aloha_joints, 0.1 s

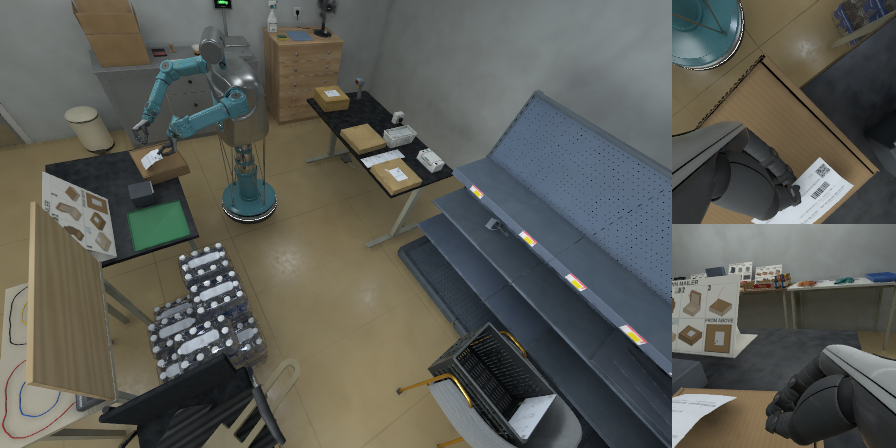R joints 76 37 -106 80 18 -7 124, 580 -87 889, 3 73 -69, 100 -3 0, 0, tips 15 40 125, 21 50 126, 4 50 125. L joints 84 9 -116 95 39 -73 -68, 518 51 889, 94 11 -31, 31 3 95, 0, tips 15 -43 124, 21 -52 124, 4 -52 125. Torso joints 351. Base. Camera 429 1678 2104, -42 -46 -78, -85 50 16
[1.467, 0.163, -2.026, 1.652, 0.680, -1.281, -1.190, 0.00, 0.015, -0.043, 0.124, 0.021, -0.052, 0.124, 0.004, -0.052, 0.125, 1.320, 0.640, -1.854, 1.405, 0.314, -0.129, 2.156, 0.00, 0.015, 0.040, 0.125, 0.021, 0.050, 0.126, 0.004, 0.050, 0.125, 0.351, 0.000, 0.000, 0.000]

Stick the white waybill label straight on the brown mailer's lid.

[1.426, 0.040, -2.001, 1.575, 0.695, -1.345, -1.155, 0.00, 0.020, -0.080, 0.101, 0.019, -0.029, 0.112, 0.005, -0.038, 0.117, 1.350, 0.619, -1.895, 1.377, 0.339, -0.110, 2.159, 0.00, 0.015, 0.044, 0.124, 0.021, 0.047, 0.125, 0.004, 0.049, 0.124, 0.351, 0.000, 0.000, 0.000]
